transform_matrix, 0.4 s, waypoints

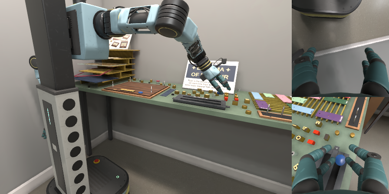R 418 -627 903, 32 -58 -75, -88 -48 0, 40, tips 18 -28 130, 19 28 131, -19 20 132, -19 -20 132. L -41 357 480, -19 0 -98, -98 0 19, 112, tips 19 66 131, 19 -66 131, -19 -66 131, -19 66 131. Base. Camera -405 -775 1074, 76 59 -29, 62 -79 2
right matrix: 0.359 -0.875 0.324 0.418 -0.654 -0.484 -0.582 -0.627 0.666 -0.003 -0.746 0.903; gripper: 0.040; thumb: 0.018 -0.028 0.130; index: 0.019 0.028 0.131; middle: -0.019 0.020 0.132; ring: -0.019 -0.020 0.132
left matrix: 0.002 -0.982 -0.187 -0.041 -1.000 -0.002 0.001 0.357 -0.002 0.187 -0.982 0.480; gripper: 0.112; thumb: 0.019 0.066 0.131; index: 0.019 -0.066 0.131; middle: -0.019 -0.066 0.131; ring: -0.019 0.066 0.131
base: 0.000 0.000 0.000

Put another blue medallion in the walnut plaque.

right matrix: 0.621 -0.551 0.557 0.431 -0.411 -0.834 -0.367 -0.506 0.667 -0.001 -0.745 0.912; gripper: 0.041; thumb: 0.019 -0.029 0.130; middle: -0.019 0.013 0.130; ring: -0.019 -0.013 0.130
left matrix: 0.002 -0.982 -0.187 -0.041 -1.000 -0.002 0.000 0.357 -0.001 0.187 -0.982 0.480
